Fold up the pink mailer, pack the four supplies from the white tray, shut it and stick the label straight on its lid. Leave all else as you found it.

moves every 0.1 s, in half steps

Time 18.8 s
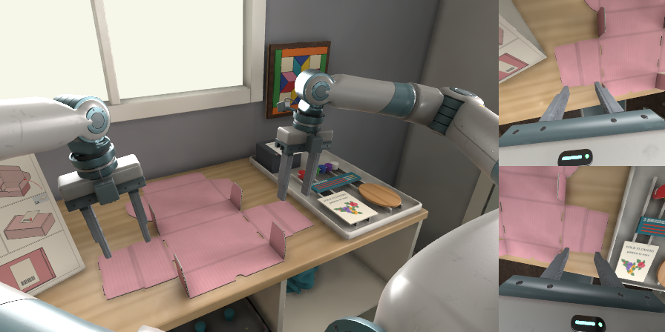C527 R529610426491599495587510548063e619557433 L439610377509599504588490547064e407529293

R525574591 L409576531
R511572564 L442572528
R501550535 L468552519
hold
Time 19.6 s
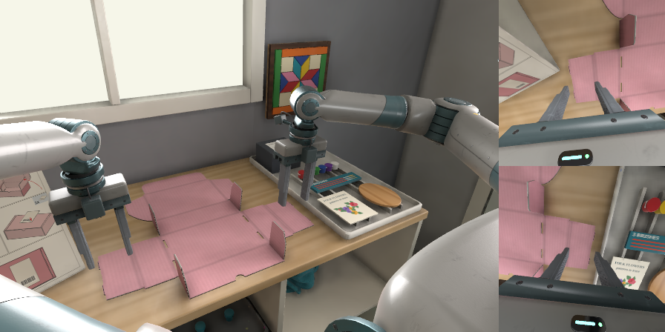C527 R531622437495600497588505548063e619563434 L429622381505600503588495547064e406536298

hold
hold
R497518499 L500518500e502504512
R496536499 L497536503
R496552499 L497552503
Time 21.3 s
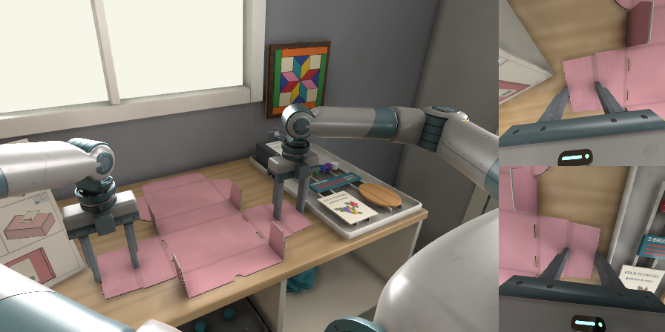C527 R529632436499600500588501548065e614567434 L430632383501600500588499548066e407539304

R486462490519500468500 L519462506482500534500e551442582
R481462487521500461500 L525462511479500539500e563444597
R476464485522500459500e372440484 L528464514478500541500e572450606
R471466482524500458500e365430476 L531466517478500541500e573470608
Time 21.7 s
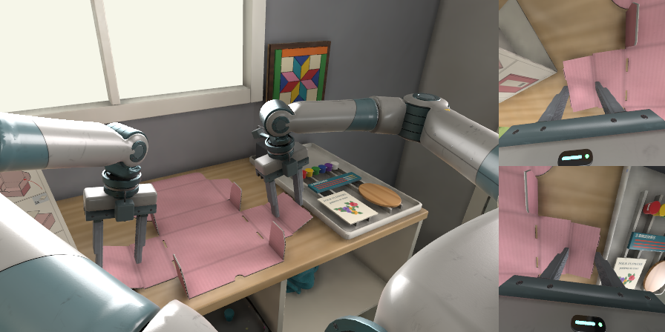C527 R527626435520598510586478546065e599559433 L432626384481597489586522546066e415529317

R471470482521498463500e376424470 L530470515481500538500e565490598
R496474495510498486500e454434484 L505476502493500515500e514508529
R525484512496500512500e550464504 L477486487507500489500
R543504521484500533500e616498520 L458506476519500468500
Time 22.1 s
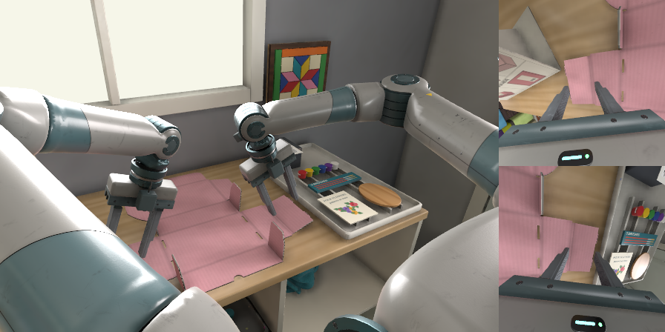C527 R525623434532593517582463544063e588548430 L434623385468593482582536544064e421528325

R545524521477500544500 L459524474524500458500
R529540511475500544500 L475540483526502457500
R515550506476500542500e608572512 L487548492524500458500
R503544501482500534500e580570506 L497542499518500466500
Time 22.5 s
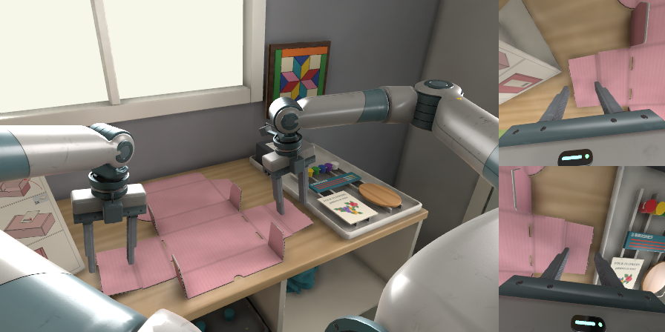C527 R531627437510599505587488547063e609554433 L429628382489599494587512547064e409536308

R497532497486500528500e554556503 L505530502514500474500
R489516491490500520500e530532500 L515516507511500482500
R481504487493500515500 L525502511508500487500
R478484484495500510500 L527486510505500490500
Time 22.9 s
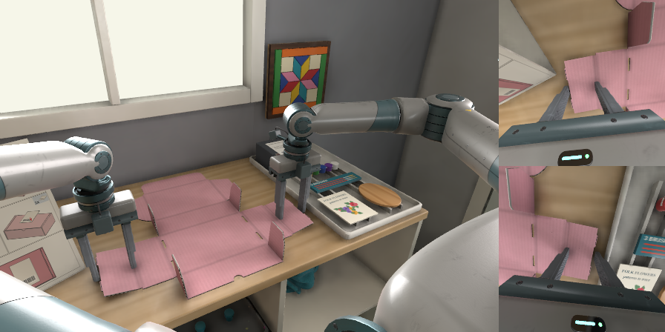C527 R529632436498600499588503548063e616561434 L430632382502600501588498547064e406542302

R476462485 L525462512e505486509
R466432480 L536432519e512468517
R450408471499500503492 L553408526503500497491e522450526
R437406464498500505500 L564406533
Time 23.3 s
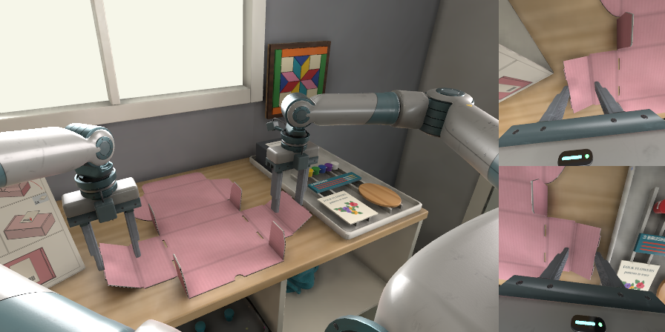C527 R526623435497600498588504547058e613556434 L433623384503600502588496548058e407538303

R432420462496498508492 L569418536504502492492
R438428466495500510500 L564426533505500490500
R439430464494500513479 L566430532506500487479
R419440454490500520500 L586438541512500479500
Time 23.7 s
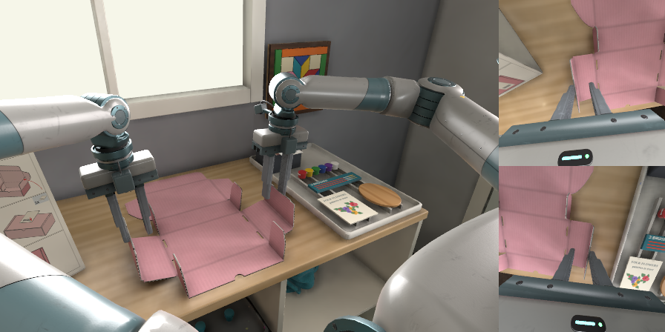C527 R516611429493600496588508547030e606551433 L443611390507600504588492547030e410532307

R400454443483500531483 L605454553517500469483e508504525
R391486440481500536500 L610484557519500464500
R398518442479500539500 L603516556521500463500
R411540450481500536500 L590538548520500466500
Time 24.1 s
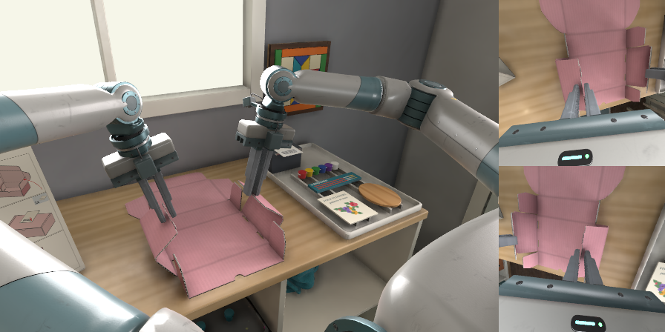C527 R500607421477596487585527546013e600554433 L459607398523596512585474546013e411534311

R429546459484500533500 L574544538517500469500
R452536472489500523500 L549534526511500477500
R476516485494500513509 L527514512506500487509
R494476494498500501500e487486498 L511476502502500499500
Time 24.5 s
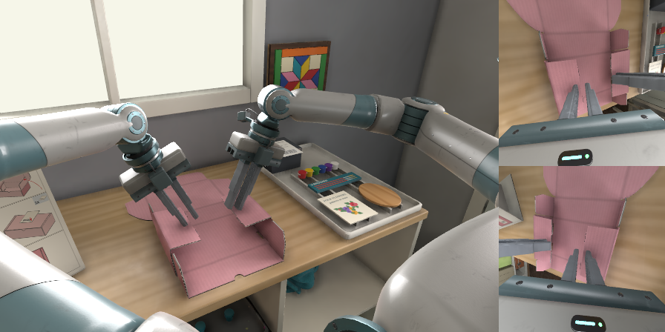C527 R491613416464591481580541543022e600563433 L468613403536591519580459543022e410541312

R504440499503500490518e477450495 L501440497497500510518
R516408505510500480500e463414489 L489410491490500520500
R525398511516500473500 L480398486486500528500
R522418509513500477500 L481420487487500523500
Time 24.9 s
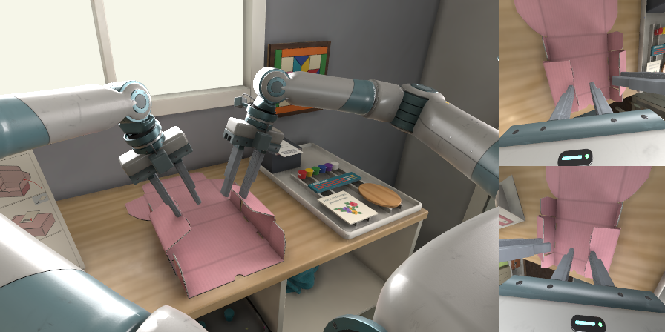C527 R492602416471594484583533545040e596553432 L467602403529594516583467544040e412533314

R516450505 L489450491
hold
hold
R503498501502500499500
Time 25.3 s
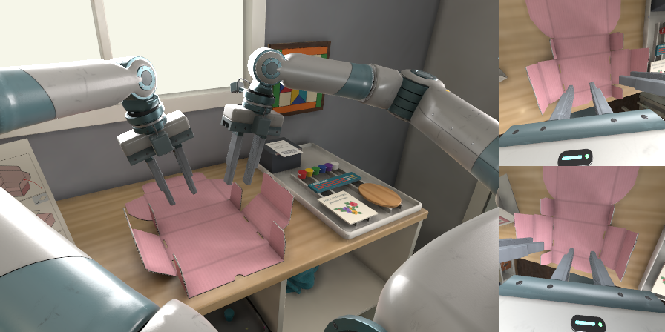C527 R494596417477596487585526546040e593547431 L465596402523597512585474546040e415528315

hold
hold
L502500493501508502503e503498503
L502500487501518504507
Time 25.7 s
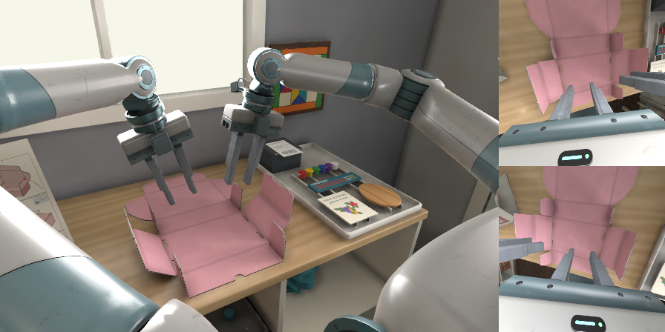C527 R494596417477597488585526546040e593546431 L465596401523597512585474545043e415528315

L501502478502530506500
R501500497500500500509 L501502472503540508504
R499510496502500495500 L502504470503546509500
R496524495506500492519 L504504467503548509504
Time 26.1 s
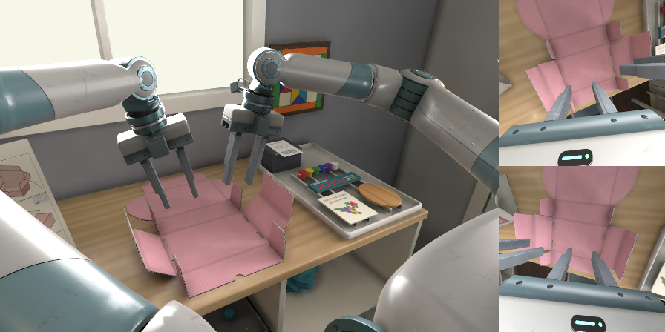C527 R494596417478597488585525546049e593547431 L465597398522597509593477528051e414528314

R492540494507500485500 L504504469503548509500
R489552491511500482515 L504504467503548509505e498504501
R486560490512500479500 L504504467501548510500e498504501
R486566490513502477510 L502504468501550510504e498504501
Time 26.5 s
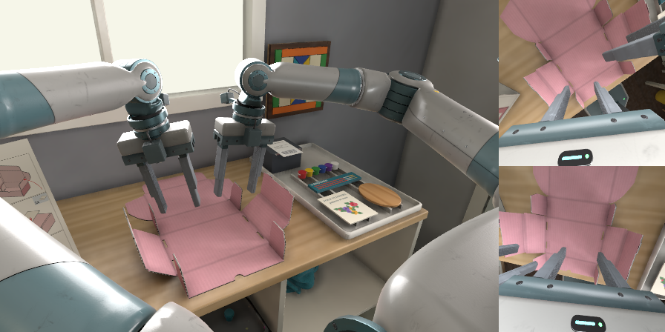C527 R492604416486599493587516547078e585547429 L465598393519598506598481503060e414529313

R487570492512502479500 L502504468501550510500e497504499
R487572492511502482504 L504504467503550508504e497504499
R489574493508500487500 L504504467503548508500
R494574494507500489500 L504502467503548508504
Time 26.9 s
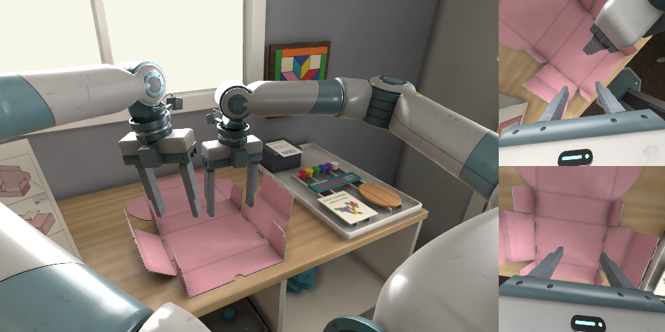C527 R490615415497600498588503547092e576550427 L465599388515599502596486476068e413529313

R496576495 L504504467503548509500
R496574495 L504504469503548509504
R497562497 L504506467501548510500
R499548496e491526499 L504506467501548510505
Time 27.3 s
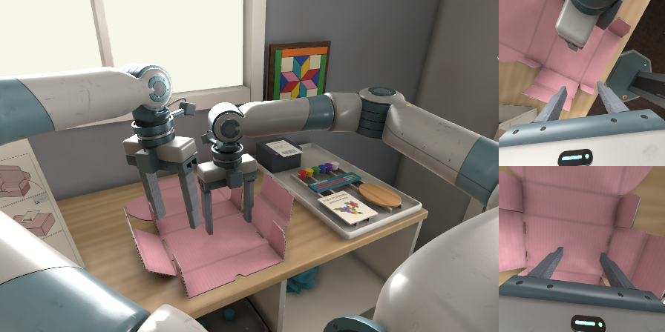C527 R489627414500600500588500547092e573556427 L466600383511599500587491452076e412530311

R501536497 L504508467501548510500
R502532499 L504510467503550509504e496506495
R502532499 L504514467503550508500e496506495
R502530499 L504520469503550508504
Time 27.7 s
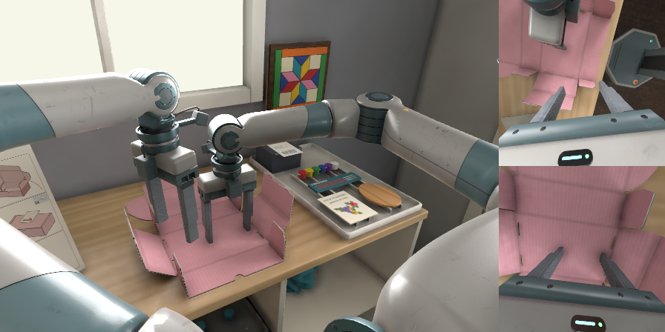C527 R488632414500600500588500547092e573558427 L466601378506600500572496431085e412531310

R502528499 L502530470503548508500
L501544472503546508500
L499574479503538508500
L499598485500526506500
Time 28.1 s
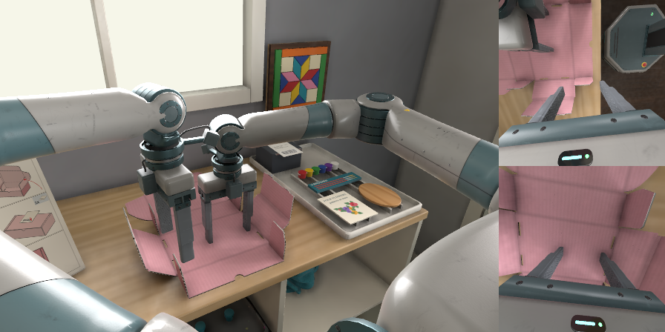C527 R488632414500600500588500547092e572559427 L466607374501600500553500415089e410535309

L499600492499516504500e493550515
L500582500e494540513
L494550513e497524510
L489522525e503514514
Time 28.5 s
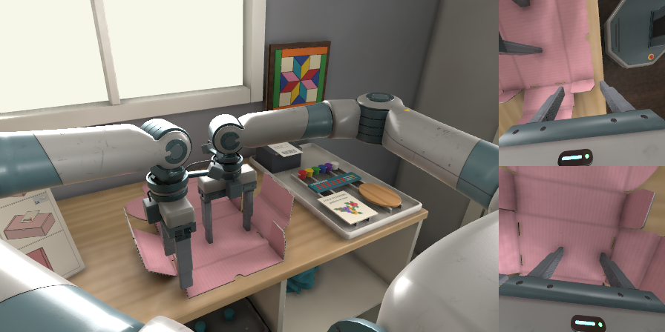C527 R488632414500600500588500547092e572559427 L466621373500600500547500412089e409541311

L481492538e504500511
L478470546e510490516
L475460557e513484521
L470462567e515486525
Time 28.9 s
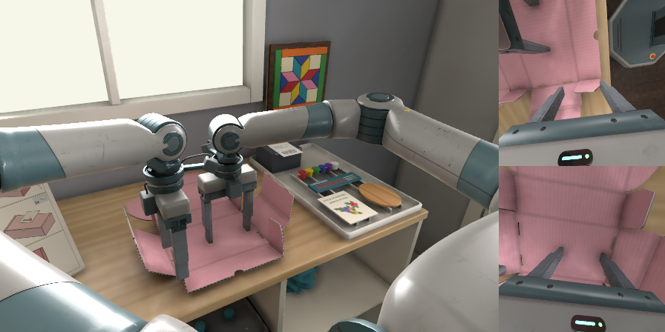C527 R488632414500600500588500547091e572559427 L463619379500600499546499411090e410541314

R504528499 L465472577e517492532
L463484582e519498536
R504528499 L464500580e516508535
L468514572e516512535
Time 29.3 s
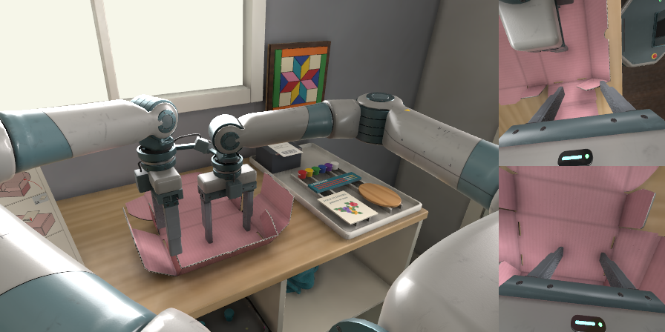C527 R488632414500600500588500547092e572559427 L458615390501600498546498411089e413540319

L472524560
L476528548
L483524531
L491512518
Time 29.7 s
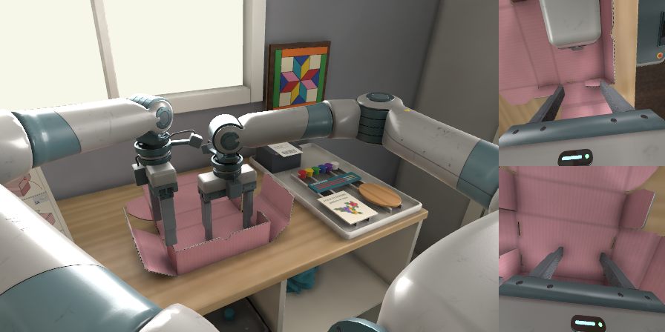C527 R488632414500600500588500547092e572559427 L454616398501600498546498411089e415541324

L496470508
L496432508503500501518
L481424530497500499500
L466442556489500493530e534482545
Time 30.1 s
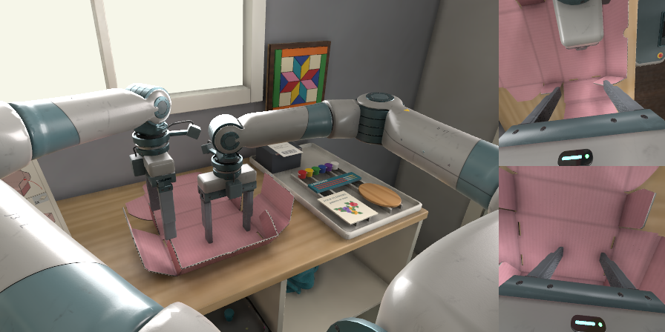C527 R488632414500600500588500547092e572559427 L453610400500600499546499411107e416539324

L452472577482500491500
L447494586480500490505
L456528570484500491500
L470560548489500493500
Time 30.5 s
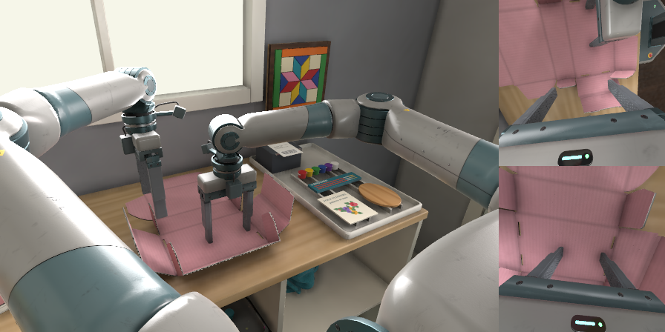C527 R488632414500600500588500547092e572558427 L446607412506599489546487412128e424540336

L483576525
L493572511e506540519
L497548503e503520508
Le502510506
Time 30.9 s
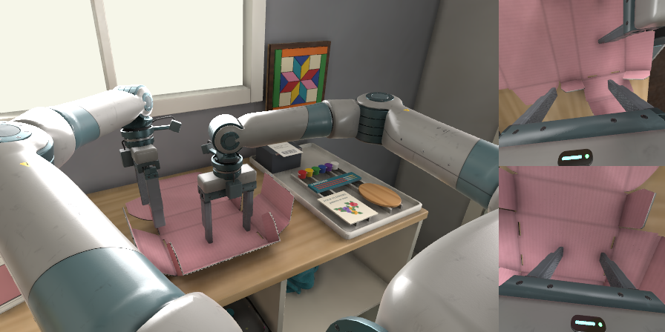C527 R488632414500600500588500547092e572559427 L444618415508599486546484413128e426547340

L500510500
hold
hold
hold
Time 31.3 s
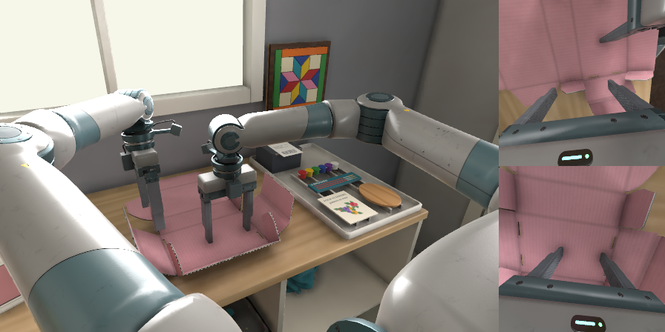C527 R488632414500600500588500547092e572559427 L443619415507599487546485412128e426547340

hold
hold
L501502502
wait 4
L507502489
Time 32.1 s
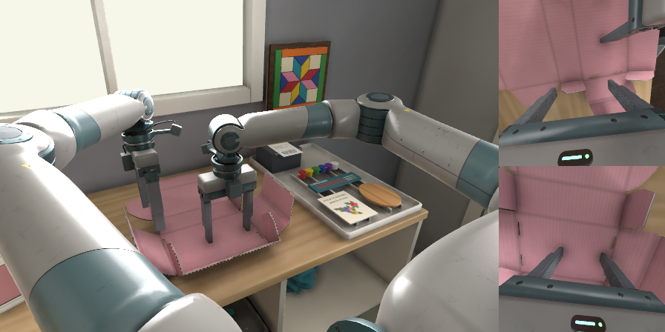C527 R488632414500600500588500547092e572559427 L443620415507599487546485412128e426547340

L516500478
L522488465
L524472458
L528464450
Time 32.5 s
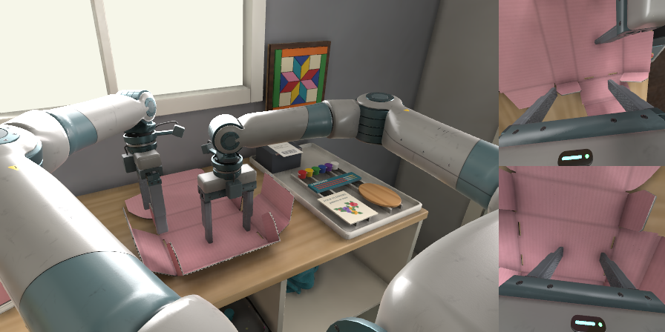C527 R488632414500600500588500547092e572559427 L446618411507599488546486412128e423546336

L533466440
L536474433e477478463
L539484428e477484463
L539498428e481488468
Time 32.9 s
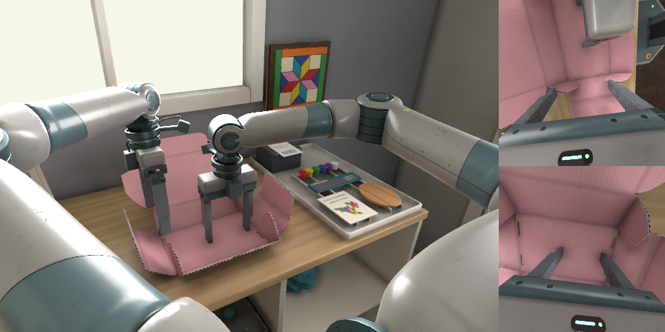C527 R488632414500600500588500547092e572559427 L450613403506599489546488412128e419542329

L538510430
L534520438
L528528446
L520532459501502502500
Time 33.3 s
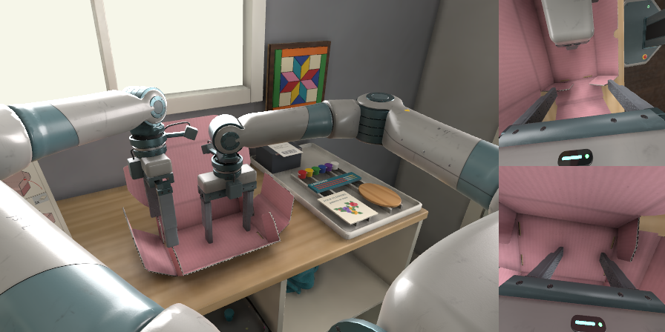C527 R488632414499600500588500547092e572559427 L455613393506599490546488412128e415540323

L512532475508500506500
L504526492506500504500
L494520508497500499500
L488520521
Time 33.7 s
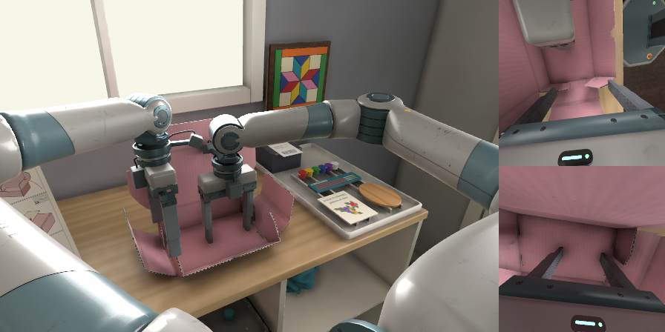C527 R488632414499600501588500547092e572559427 L457615391504600494546493412127e414541321

L486524528496500499487
L486532528503500501500
L486538528508500504477
L487546519511500507500
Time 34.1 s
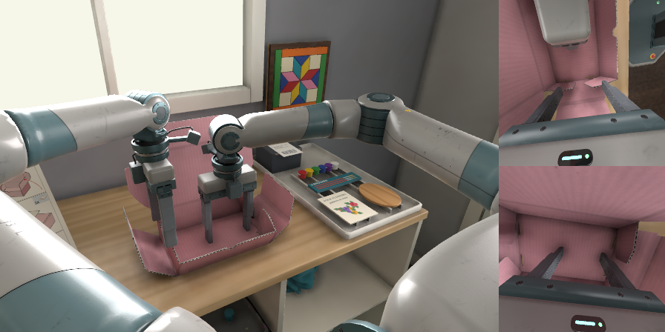C527 R488632414499600501588500547092e572559427 L455614395503600496546495412095e415541322

L492550513511500507486
hold
R504522501499500498497 L498544501503500501483
R507494502499498498500
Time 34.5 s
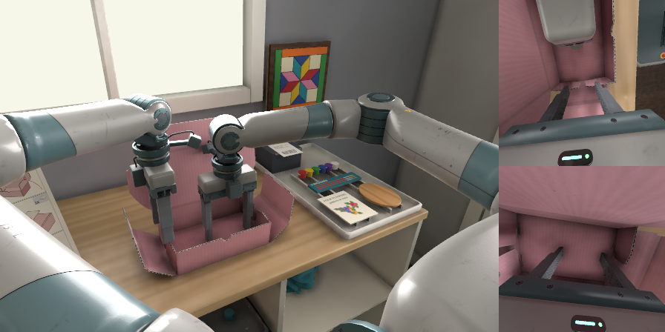C527 R488632414499600500588500547092e572559427 L454616397500600501547501411059e414542322

R511456502500496500482
R522416509502490499500
R531378517504482501485
R546366522504472499500e542422505
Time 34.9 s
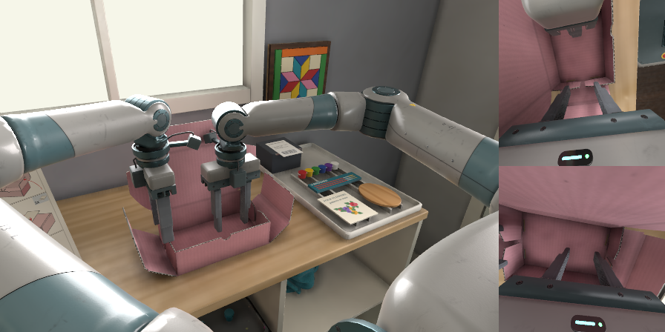C527 R491623415499600501586500550059e575554427 L454616397500600502547502411059e414542321

R554370528506464498496e554420505
R562390534506458498500
R565414535508454499500
R568444538508452499500
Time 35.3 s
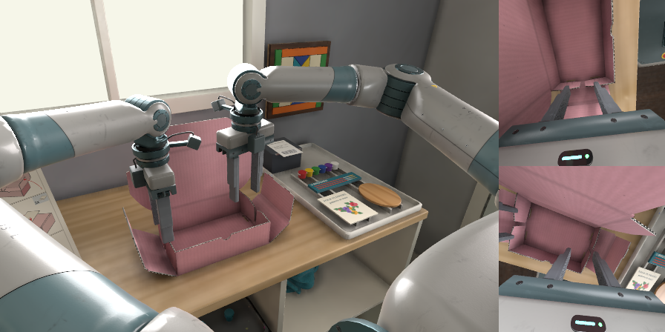C527 R500604420499600504574498567055e584543428 L454616397500600502547502411059e414542321

R569466540509450497507
R567480541509450497500
R567490541508450497510
R567494541508450499500
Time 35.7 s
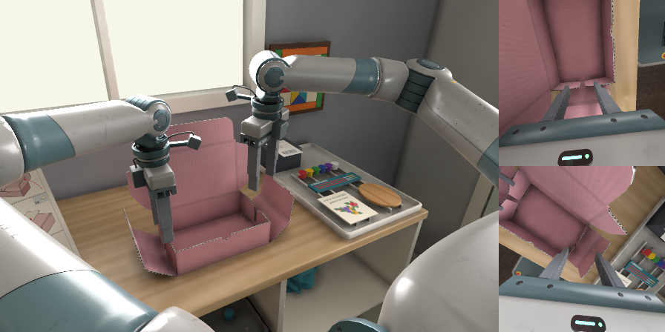C527 R510600426498600509554494584066e595541430 L454616397500600502546502411059e414542321

R567498541508450499504
R567498541508450499500
R566498539510450499504e580508505
R566504539510450499500e579510503
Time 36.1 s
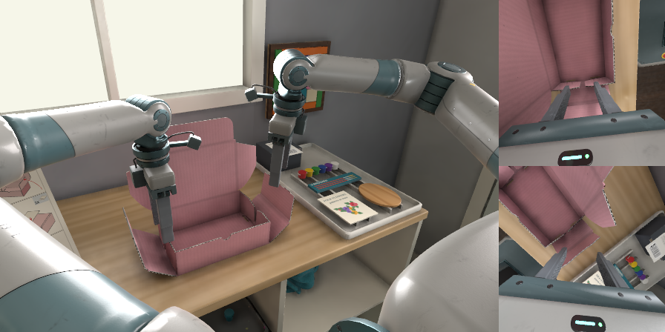C527 R521599433494599512529490595074e608543432 L454616397500600502546502411059e414542321

R564514539508452499500e578514501
R548536530506462498500
R532552521504474499500
R516548509
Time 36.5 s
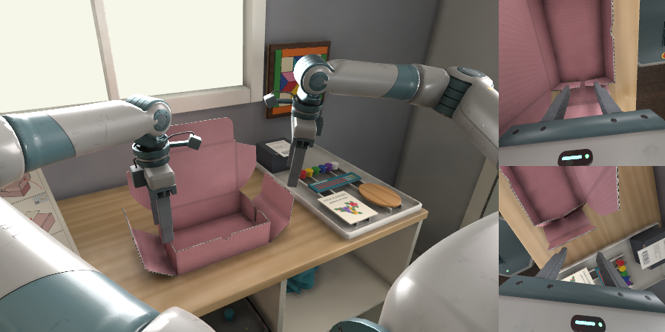C527 R529603438492599515507486599074e619546432 L454616397500600502546502411059e414542321

R506530504
hold
hold
hold
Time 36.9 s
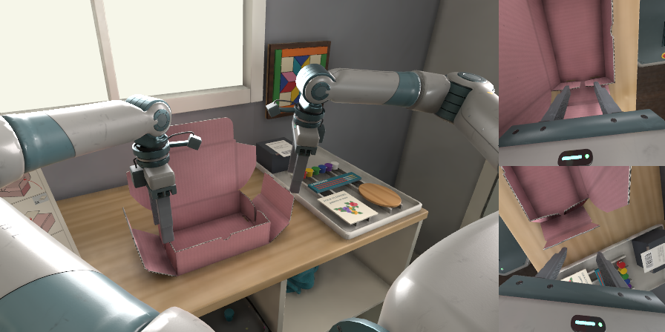C527 R530607438491598515505485599074e620548432 L454616397500600502546502411059e414542321

hold
hold
hold
R496502501
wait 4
L500536494
L501536491496500501496e503508508
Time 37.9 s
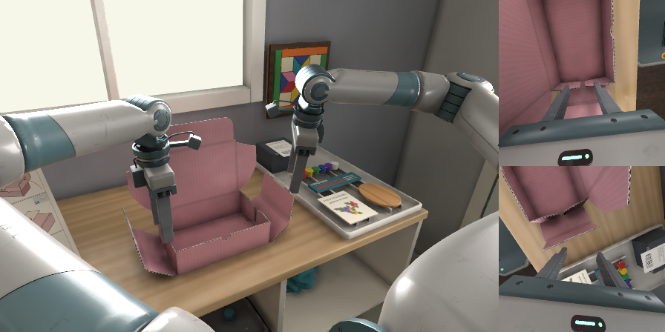C527 R530607438491598515505485599074e620548432 L454616397500600502547502411059e414542321

hold
hold
hold
hold
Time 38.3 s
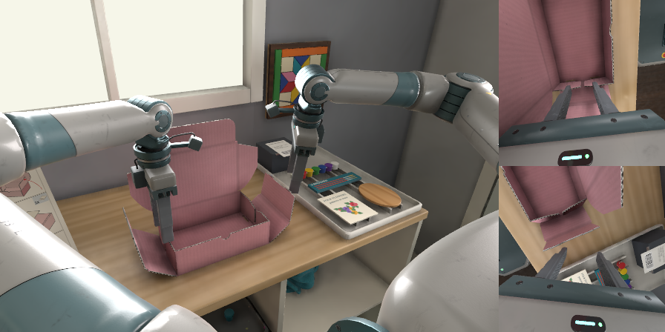C527 R530607439491598515505485599074e620548432 L454617397499600501547501412053e414541321

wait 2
R482496489
R461490479
R438478466
R420470457
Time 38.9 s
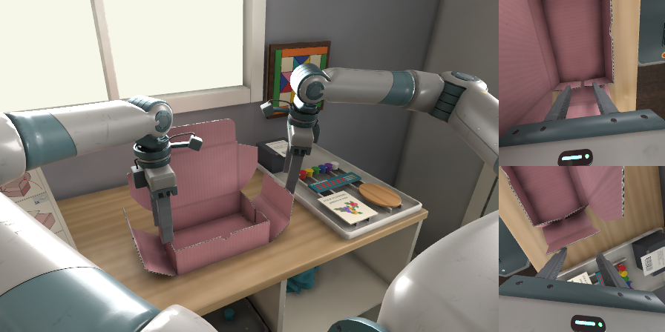C527 R525606436491598515505485599074e615547433 L454617397499600501547501412053e414541321

R402474449
R388486443e382478489 L501530491497500499504
R385512440 L502528493
R392536444 L501526491
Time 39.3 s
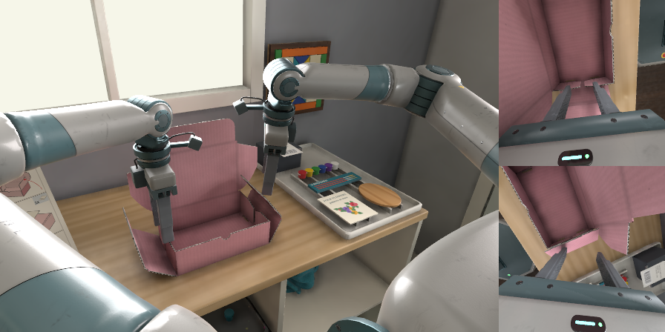C527 R510603428492599515505485599074e598544431 L454617397500600501547501412055e414541321

R418552456 L502524493
R448556471
R477558487503500503500
R494558496508500504500
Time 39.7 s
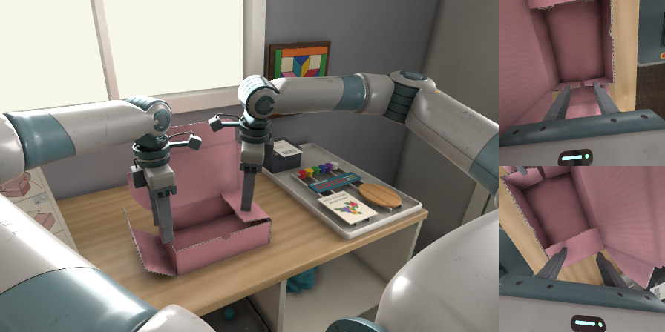C527 R499611423492598516505485599074e588548430 L454617397500600501547501412055e414541321

R501550502515498506500
R503536503519496506500
R503526501522494507500
R503526501523492507500
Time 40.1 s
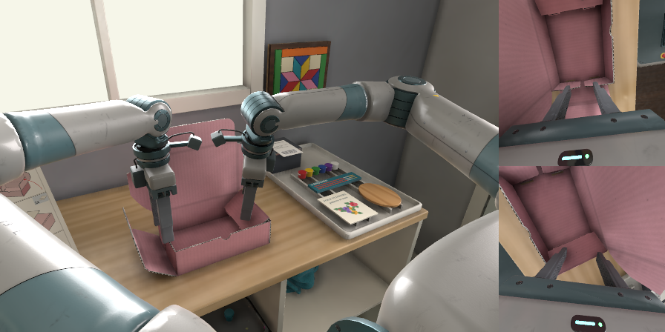C527 R499616423488596525504475597074e588550431 L454617397500600501547501412056e414541321

R503528503523492505500
R503528503522490503500
R503528503521488499500
R503528503520486497500
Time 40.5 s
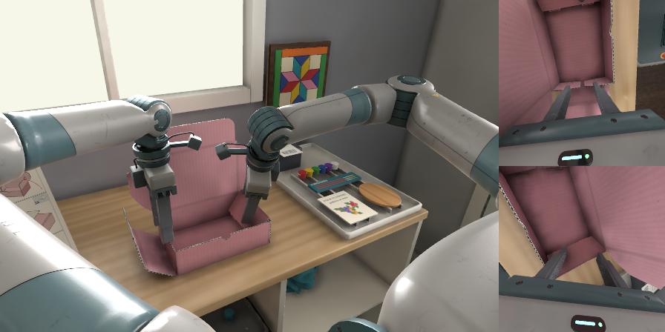C527 R500617423484591539501461592075e588550430 L454617397500600501547501412056e414541321

R505528502521480493500
R508526504523474486500e486496496
R511520507518470479500e485488494
R514514510512468475500e492480494
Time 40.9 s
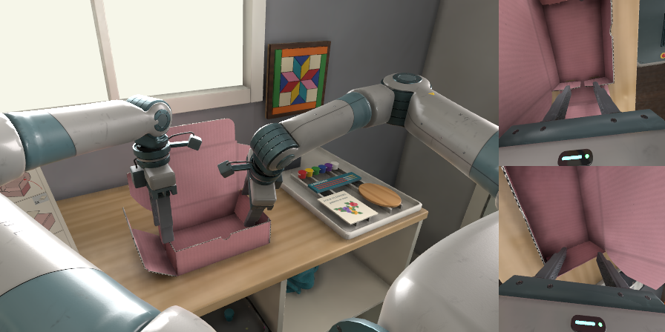C527 R500619424483585550490448585075e585548430 L454617397500600501547501412056e414541321

R517506513507470472500e501480497
R520500516504472475500
R520496516502480480500
R521496512
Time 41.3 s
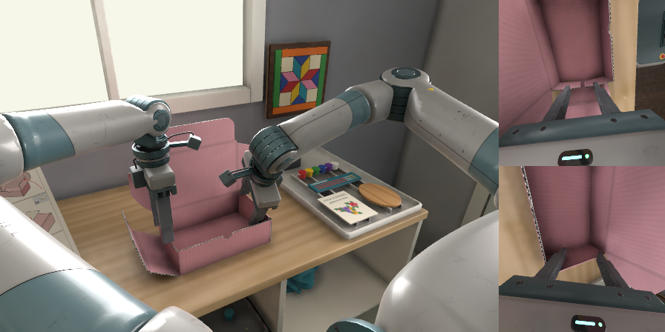C527 R501619425484584552473446580075e585545429 L454616396501600501547500412057e414541321

R520508508
R517520507
R517532507
R512536504
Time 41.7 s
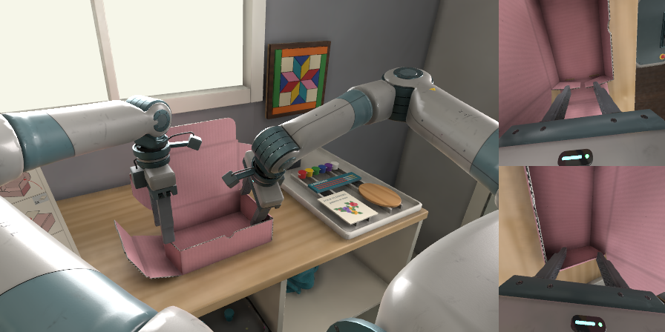C527 R502619425484584552470446579075e586546429 L455617396501600501547501412057e414541321

R507542502
R502544499
R502540499
R502536499
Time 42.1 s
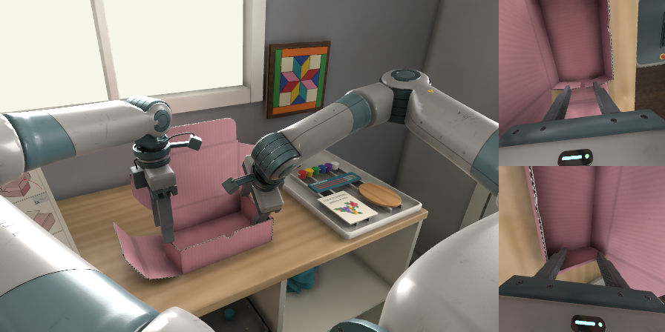C527 R502621425484582555470443576077e584547429 L454617396501600501547501412056e414541321

hold
hold
hold
R503532501483496499500 L499488496501494502500
